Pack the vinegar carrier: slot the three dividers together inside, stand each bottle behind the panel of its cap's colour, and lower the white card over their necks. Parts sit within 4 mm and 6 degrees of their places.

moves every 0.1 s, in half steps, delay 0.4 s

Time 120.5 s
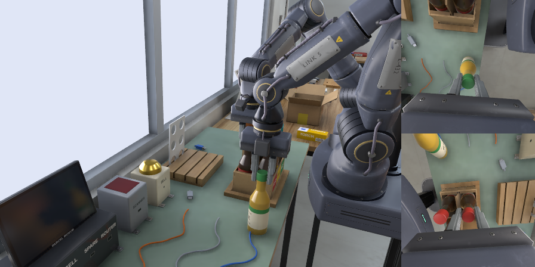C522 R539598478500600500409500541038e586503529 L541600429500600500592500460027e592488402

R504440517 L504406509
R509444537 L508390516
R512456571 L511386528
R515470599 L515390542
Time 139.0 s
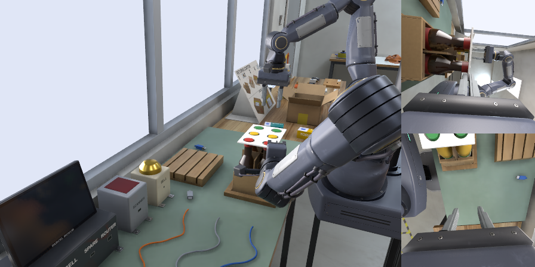C522 R568585544500600500408500540044e636490554 L556593466520500598500400500003e563534361

L502518501
hold
L502502500
hold
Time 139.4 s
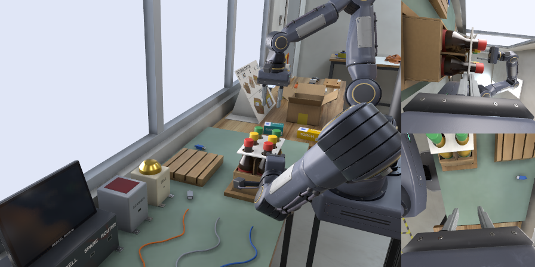C522 R568585544500600500408500540044e636490554 L556602466520500598500400500003e560543359

hold
L502498501500500500510
hold
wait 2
L503500497
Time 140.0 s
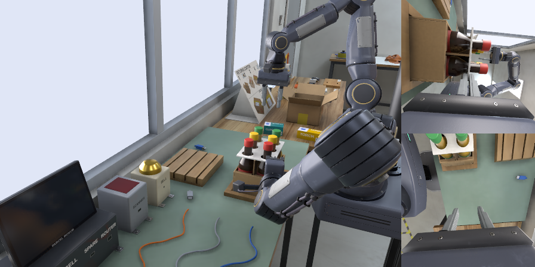C522 R568585544500600500408500540044e636490554 L556604466520500598500400500003e559545359

L500500485
L497498472500500500531
L493498456
L491494447500500500540
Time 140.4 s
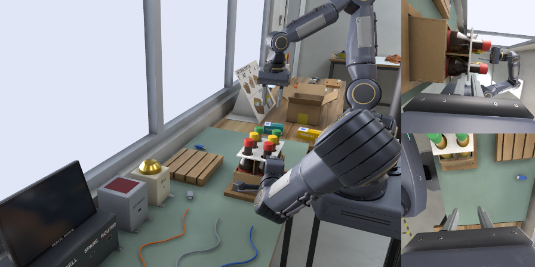C522 R568585544500600500408500540044e636490554 L556604466520500598500400500013e559545359

L488476435500500500529
L488456429
L489448431
L491452442
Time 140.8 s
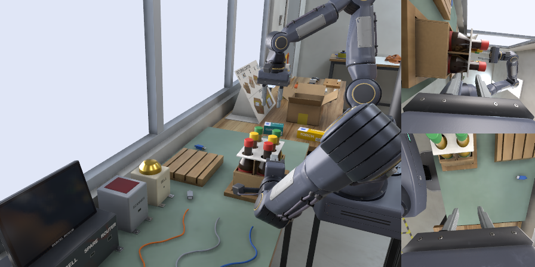C522 R568585544500600500408500540044e636490554 L555604461520500598500400500041e561542359

L493464458
L496476474
L499488488
hold
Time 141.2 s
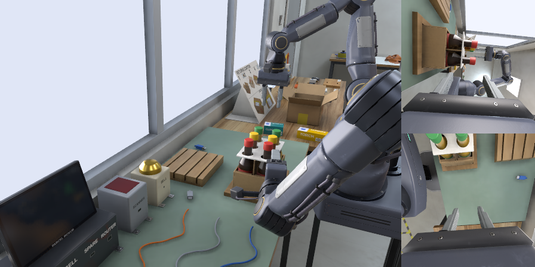C522 R568585544500600500408500540044e636490554 L552597447520500598499400500070e569530360

L502498501
hold
hold
hold
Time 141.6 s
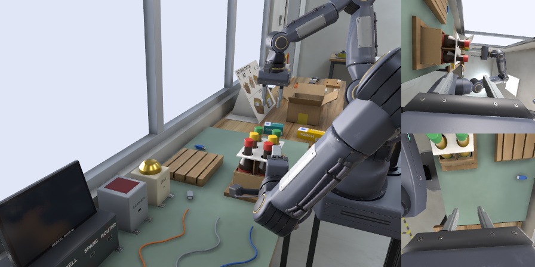C522 R568585544500600500408500540044e636490554 L551591440520500598499400500070e573524363

L502500501
hold
L500500502
hold
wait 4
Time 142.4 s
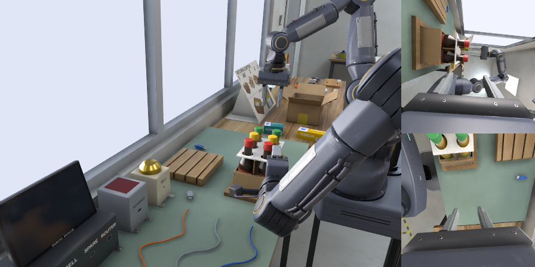C522 R568585544500600500408500540044e636490554 L550592441520500598499400500070e572524363

hold
hold
hold
hold
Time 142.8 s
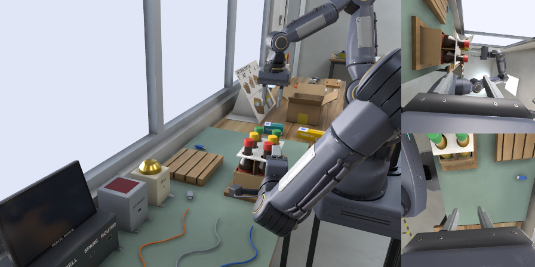C522 R568585544500600500408500540044e636490554 L550592441520500598499400500070e572524363

hold
hold
hold
hold
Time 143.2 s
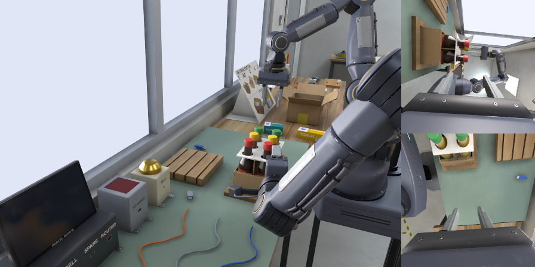C522 R568585544500600500408500540044e636490554 L550592441520500598499400500070e572524363

done
